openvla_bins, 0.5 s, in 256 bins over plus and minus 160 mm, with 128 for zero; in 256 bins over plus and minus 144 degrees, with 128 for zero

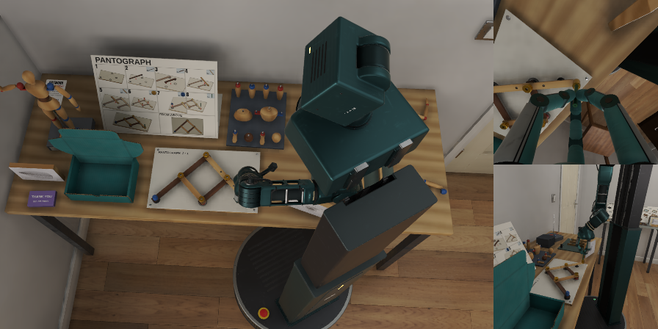R 8 100 1512, 2 37 93, 9 93 -37, 3, tips 0 -10 152, 8 4 152, -9 5 152. Base. Camera 2328, 0 -40 -92

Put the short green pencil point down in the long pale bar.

129 131 136 128 128 128 0 128 128 128 128 128 128 128 128 128 128 128 128
